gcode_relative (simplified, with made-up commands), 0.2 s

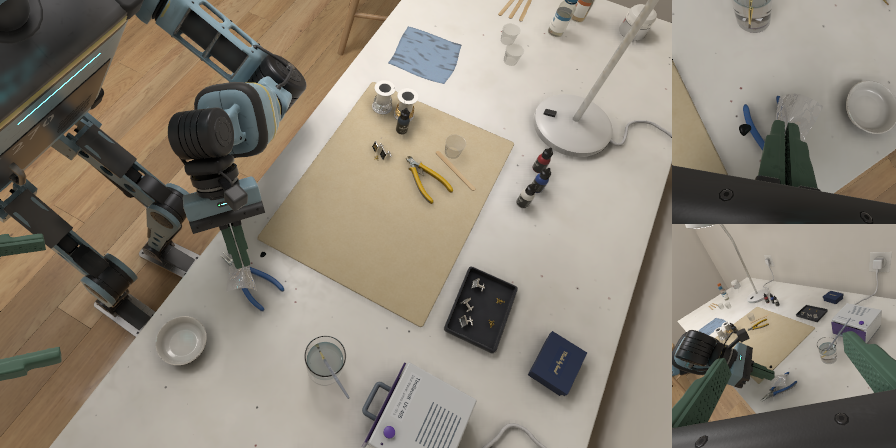R 479 -269 1095, 59 74 -32, 76 -64 -8, 110. L 520 -46 828, 46 -37 -81, -65 -76 -1, 2. Camera 809 -292 1575, -22 44 -87, 87 49 3

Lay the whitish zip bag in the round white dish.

T2 G91 G1 X-12.6 Y-44.9 Z-4.9 A-0.3 B-0.4 C-4.0 S4.7
